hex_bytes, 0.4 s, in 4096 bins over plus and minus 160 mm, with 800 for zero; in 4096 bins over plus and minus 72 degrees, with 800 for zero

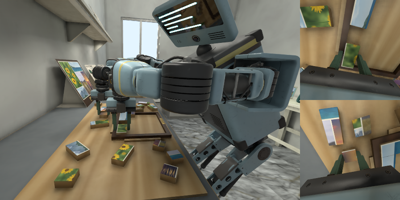R -237 257 694, 0 100 0, 100 0 8, 38. L -107 254 523, 0 100 -1, 99 0 14, 44. Base. Camera 291, 1 25 97, 100 -4 0

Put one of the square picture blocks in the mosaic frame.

80280678D800800800BB17F07F878A8008008009A5800800800
